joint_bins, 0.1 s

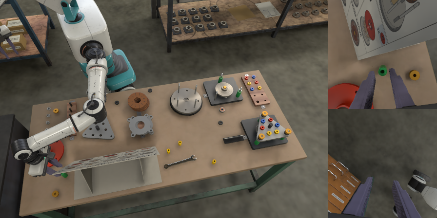R joints 120 36 -114 94 -66 84 -58, 480 -186 163, 0 0 -100, -94 -34 0, 44. L joints 100 77 -99 70 -92 100 -28, 399 605 90, -14 5 -99, 36 93 -1, 32. Torso joints 297. Base. Camera 106 1129 1157, -23 -49 -84, -90 43 0

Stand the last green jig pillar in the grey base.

128 128 128 128 128 128 128 89 128 128 128 128 128 128 128 63 128 128 128 128
